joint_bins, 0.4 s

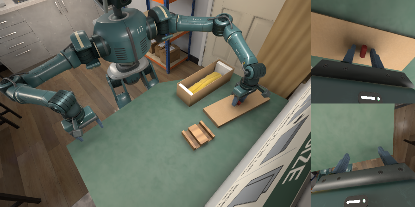R joints 92 73 -83 114 -86 98 -149, 396 -338 143, 0 0 -100, 18 -98 0, 84. L joints 95 47 -109 65 -80 77 -165, 563 375 39, 0 0 -100, -4 -100 0, 44. Torso joints 326. Base. Camera 812 -191 700, -57 23 -79, 48 88 -9

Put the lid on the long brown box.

128 128 128 128 128 128 128 196 128 128 128 128 128 128 128 87 128 128 128 128
